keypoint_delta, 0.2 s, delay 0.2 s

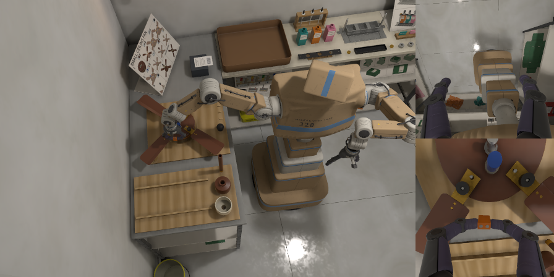R -286 1645 844, 0 100 0, 100 0 -4, 15, tips 0 -17 129, 0 15 130. L 574 1602 666, 0 100 0, -99 0 -11, 126, tips 0 75 146, 0 -74 147. Base. Camera 1754, -6 89 45, 100 7 0

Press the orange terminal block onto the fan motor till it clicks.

R479473595515500498486500503t500514492i500478486 L500500500 B500500500
